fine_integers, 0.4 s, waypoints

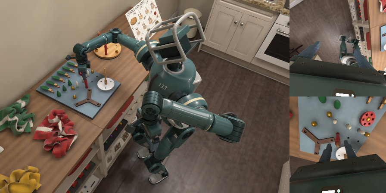R 415 -385 141, 0 0 -100, -34 -94 0, 40. L 333 303 449, 0 0 -100, 0 -100 0, 110. Base. Camera 581 668 1232, -32 -54 -78, -90 43 8
41467,-38451,14132,30923,-5446,-16,4010,33304,30332,44851,31415,8,3,11000,0,0,0

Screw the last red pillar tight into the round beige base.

41453,-38391,8278,30908,-5479,-35,4010,33327,30325,44836,31417,8,3,11000,-14,3,1
